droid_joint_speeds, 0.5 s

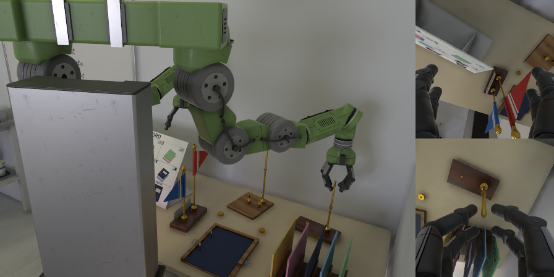R joints 50 22 55 21 40 -119 84, 427 -618 234, -1 -1 -100, -7 -100 1, 18, tips 18 -17 147, 18 17 146, -18 17 146, -18 -17 147. L joints -21 46 31 32 127 139 -122, 636 -19 333, 0 0 -100, 0 -100 0, 126, tips 18 74 147, 18 -74 147, -18 -74 147, -18 74 147. Torso joints 841. Base. Camera -690 -344 815, 92 15 -36, 17 -98 2

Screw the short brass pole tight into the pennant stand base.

[0.01, 0.24, -0.43, 0.18, 0.00, 0.00, -2.02, 0.85, 0.000, 0.000, 0.000, 0.000, 0.000, 0.000, 0.000, 0.000, 0.000, 0.000, 0.000, 0.000, 0.00, 0.00, 0.00, 0.00, 0.00, 0.00, 0.00, 0.00, 0.000, 0.000, 0.000, 0.000, 0.000, 0.000, 0.000, 0.000, 0.000, 0.000, 0.000, 0.000, 0.000, 0.000, 0.000, 0.000]
